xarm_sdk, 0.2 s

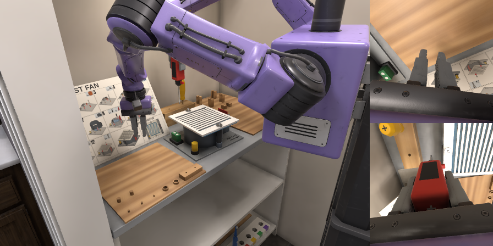R 580 -134 287, 1 1 -100, -97 22 -1, 47. L 534 173 133, 0 0 -100, 80 59 0, 18. Base. Camera -16 702 522, 51 -74 -44, -84 -55 -5
right.set_servo_cartesian([579.7, -133.8, 286.8, -179.4, 0.6, -103.0])
right.set_gripper_position(426)
left.set_servo_cartesian([533.9, 173.1, 132.9, 179.8, -0.2, 126.5])
left.set_gripper_position(161)
base.move(0.0, 0.0, 0.0)

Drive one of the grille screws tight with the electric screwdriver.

right.set_servo_cartesian([532.5, -121.1, 299.0, -179.5, 0.1, -103.0])
right.set_gripper_position(337)
left.set_servo_cartesian([533.9, 172.8, 133.0, 179.7, -0.1, 126.5])
